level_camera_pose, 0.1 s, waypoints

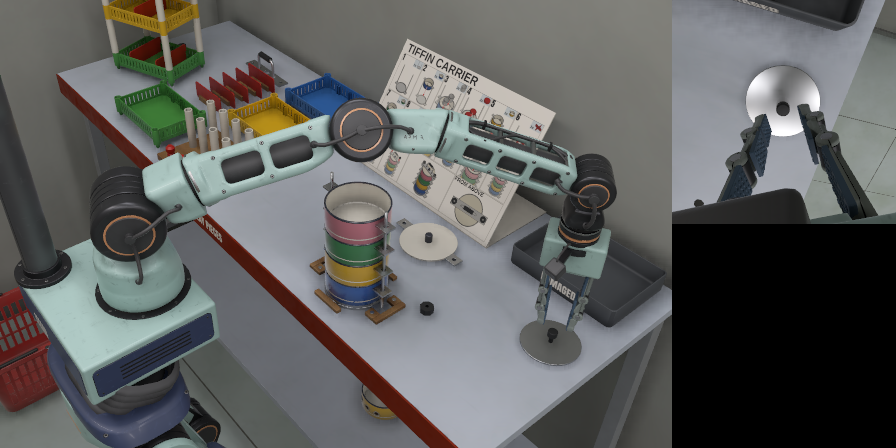R 379 935 909, 1 100 1, 93 0 -37, 36. Base. Camera 1011, 0 63 78, 100 0 0
R595734477501600501593500463036 B500500500

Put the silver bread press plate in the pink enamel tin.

R595742478501600501593500464036 B501501499
